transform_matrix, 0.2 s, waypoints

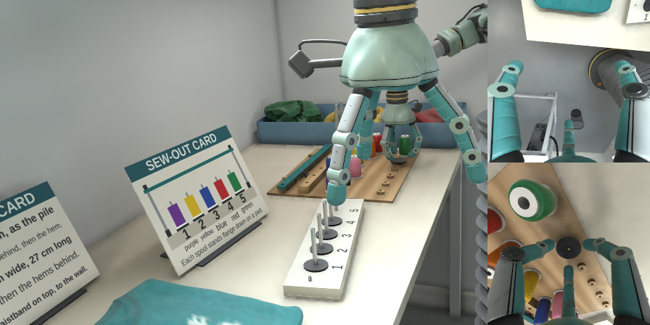R 178 -570 42, 0 0 -100, 4 100 0, 52, tips 0 -33 146, 29 17 147, -30 17 146. L 554 318 321, 0 0 -100, 0 -100 0, 142, tips 0 82 147, 71 -41 147, -71 -41 147. Camera 753 822 506, -9 -95 -29, -99 12 -11
right matrix: -0.999 0.039 0.002 0.178 0.039 0.999 0.001 -0.570 -0.002 0.001 -1.000 0.042; gripper: 0.052; thumb: 0.000 -0.033 0.146; index: 0.029 0.017 0.147; middle: -0.030 0.017 0.146
left matrix: 1.000 0.001 -0.002 0.554 0.001 -1.000 0.000 0.318 -0.002 0.000 -1.000 0.321; gripper: 0.142; thumb: 0.000 0.082 0.147; index: 0.071 -0.041 0.147; middle: -0.071 -0.041 0.147

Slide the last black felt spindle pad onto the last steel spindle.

right matrix: -0.999 0.039 0.003 0.178 0.039 0.999 0.000 -0.570 -0.003 0.000 -1.000 0.026; index: 0.029 0.016 0.147; middle: -0.029 0.017 0.147
left matrix: 1.000 0.014 -0.002 0.554 0.014 -1.000 -0.001 0.319 -0.002 0.001 -1.000 0.321
